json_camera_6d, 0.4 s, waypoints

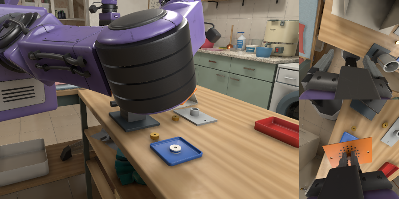R 62 -32 571, -3 95 32, 40 -28 87, 13. L -172 -249 977, -2 95 31, 68 24 -70, 94. Base. Camera 328, 2 -95 -31
{"right": {"position": [0.062, -0.032, 0.571], "rotation": [-0.915, -0.154, 0.372, 0.402, -0.284, 0.871], "gripper": 0.013}, "left": {"position": [-0.172, -0.249, 0.977], "rotation": [0.736, -0.192, 0.649, 0.676, 0.243, -0.695], "gripper": 0.094}, "base": [0.000, 0.000, 0.000]}

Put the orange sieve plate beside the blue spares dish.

{"right": {"position": [0.114, 0.088, 0.509], "rotation": [-0.579, -0.264, 0.771, 0.815, -0.162, 0.557], "gripper": 0.000}, "left": {"position": [-0.172, -0.249, 0.977], "rotation": [0.736, -0.192, 0.649, 0.676, 0.244, -0.695], "gripper": 0.094}, "base": [0.000, 0.000, 0.000]}
